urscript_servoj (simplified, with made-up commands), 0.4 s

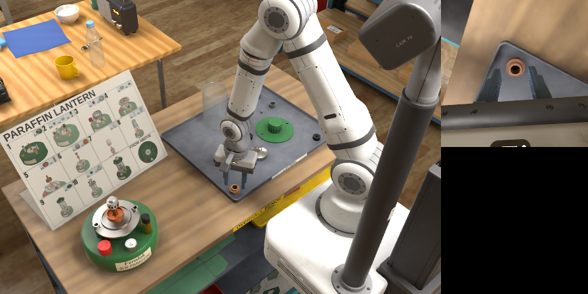R joints -19 29 140 1 12 73, 373 110 42, -1 0 -100, 82 57 -1, 41. Torso joints 559. Base. Camera -321 721 1074, 56 -45 -69, -63 -78 0
servoj([-0.3339, 0.5000, 2.4481, 0.0226, 0.2019, 1.2796])
rq_move(161)
set_torso([0.559])
set_base([0.000, 0.000, 0.0000])

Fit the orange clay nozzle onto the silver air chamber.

servoj([-0.3372, 0.5681, 2.4413, 0.0321, 0.1400, 1.2731])
